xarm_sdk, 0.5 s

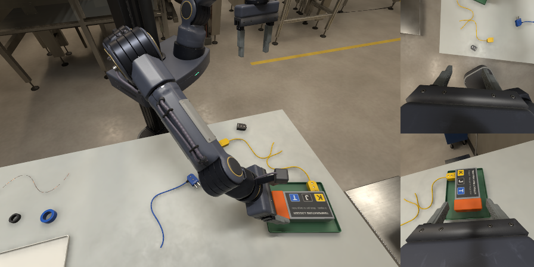R 749 -294 66, 56 46 -69, 64 -77 0, 90. L 474 -13 266, 22 -14 -97, -58 -82 -1, 71. Camera 705 -552 575, -40 47 -79, 78 63 -2
right.set_servo_cartesian([748.6, -293.9, 65.5, 179.8, -46.3, 39.6])
right.set_gripper_position(694)
left.set_servo_cartesian([474.2, -12.5, 266.1, -179.2, -14.9, -35.6])
left.set_gripper_position(548)

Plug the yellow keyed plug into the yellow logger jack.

right.set_servo_cartesian([725.3, -312.9, 134.6, 179.9, -46.2, 39.5])
left.set_servo_cartesian([474.1, -12.5, 266.1, -179.2, -14.9, -35.6])
